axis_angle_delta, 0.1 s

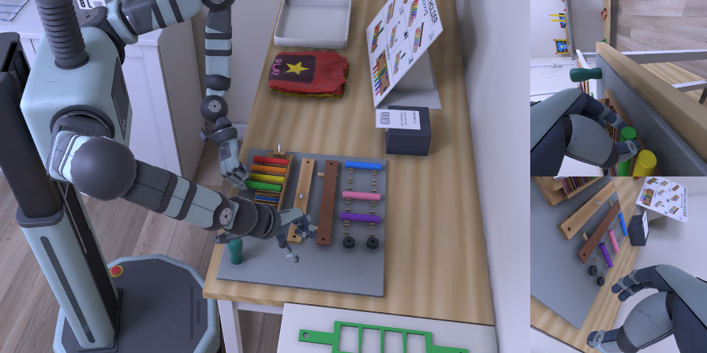R 483 -310 937, 46 -27 -85, 50 87 0, 51, tips 13 8 105, 20 71 105, 5 71 105, -8 34 56. L 385 -6 818, 57 -18 -80, 29 96 0, 6, tips 13 -25 104, 13 -50 105, 5 -38 52, -8 -36 47. Base. Camera 379 -1062 1908, 4 70 -71, 100 -9 -4

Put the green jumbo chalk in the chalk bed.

right position: 0.0 0.0 0.0; gripper: 5.1; thumb: 0.0 0.1 0.0; index: -0.1 0.0 0.0; middle: 0.0 0.0 0.0; ring: 0.0 0.0 -0.1
left position: 0.2 -0.1 -0.4; rotation: 0.01 -0.92 0.39 0.1; gripper: 0.0; thumb: 0.0 -0.1 -0.1; index: 0.0 0.1 0.0; middle: 0.0 0.0 0.0; ring: 0.0 0.1 0.1
base: 0.0 0.0 0.0
